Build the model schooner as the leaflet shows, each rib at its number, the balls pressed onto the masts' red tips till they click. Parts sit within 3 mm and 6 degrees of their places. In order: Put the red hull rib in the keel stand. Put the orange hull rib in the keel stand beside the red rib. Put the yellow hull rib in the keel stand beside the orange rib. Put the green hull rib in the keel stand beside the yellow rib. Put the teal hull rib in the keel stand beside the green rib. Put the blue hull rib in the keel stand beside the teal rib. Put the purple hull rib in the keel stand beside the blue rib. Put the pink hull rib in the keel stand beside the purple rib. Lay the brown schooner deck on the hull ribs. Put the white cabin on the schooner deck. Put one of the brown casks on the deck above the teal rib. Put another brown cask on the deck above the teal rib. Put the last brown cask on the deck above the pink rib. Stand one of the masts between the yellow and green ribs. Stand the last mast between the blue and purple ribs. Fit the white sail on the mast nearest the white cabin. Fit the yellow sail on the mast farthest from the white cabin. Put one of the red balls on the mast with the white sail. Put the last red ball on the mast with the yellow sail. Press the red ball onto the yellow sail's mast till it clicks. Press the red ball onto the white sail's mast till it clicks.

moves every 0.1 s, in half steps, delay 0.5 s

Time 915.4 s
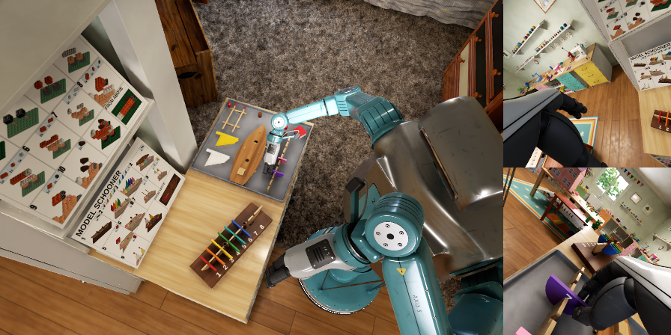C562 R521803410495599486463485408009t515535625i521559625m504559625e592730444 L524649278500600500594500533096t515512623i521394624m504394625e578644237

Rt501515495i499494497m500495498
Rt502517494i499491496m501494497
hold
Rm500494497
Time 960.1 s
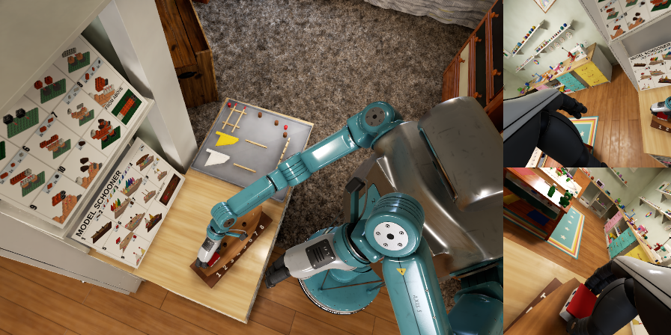C562 R464790311500600497436497424041t515517624i521573626m504573626e537730371 L524649278500600500594500533096t515512623i521394624m504394625e578644237

Rt501500500i500501500m500501500
Rt501499500i500502500m500501500
Rt500498500i500502500m500502500
Rt500498500i500502500m500502500
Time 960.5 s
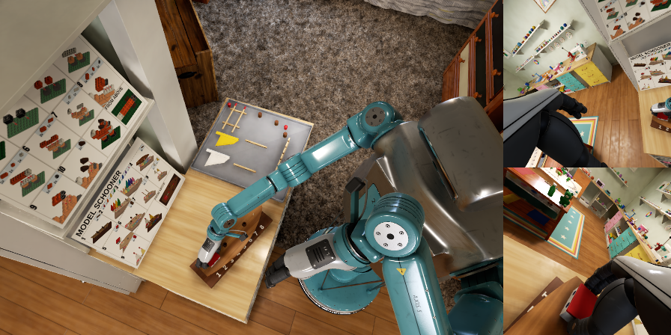C562 R464791311500600496436497424041t514516624i521572626m504573626e537730371 L524649278500600500594500533096t515512623i521394624m504394625e578644237

Rt500495500i500507500m500507500
Rt500495500i500508500m500509500
Rt501497500
Rm500503499
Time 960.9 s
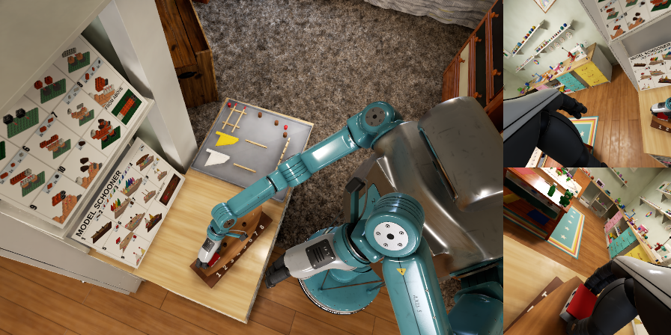C562 R464791311500600497436497424044t514515625i521574626m504574626e537730371 L524649278500600500594500533096t515512623i521394624m504394625e578644237

Rt501501500
hold
R500496500
R500478500
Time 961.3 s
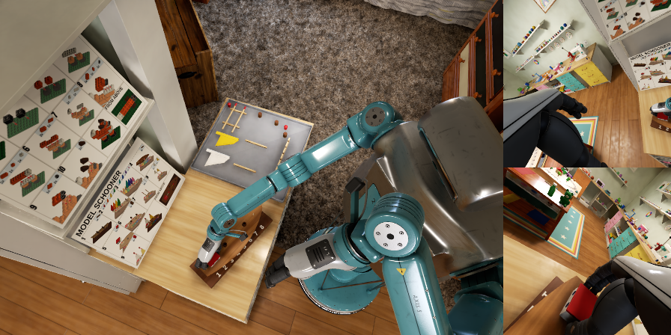C562 R464791311500600497436497424055t514511625i521580626m504580626e537730371 L524649278500600500594500533096t515512623i521394624m504394625e578644237

R501460505
R514454534500502500500
R528462569
R537480593501506498500
R541494602501512498500
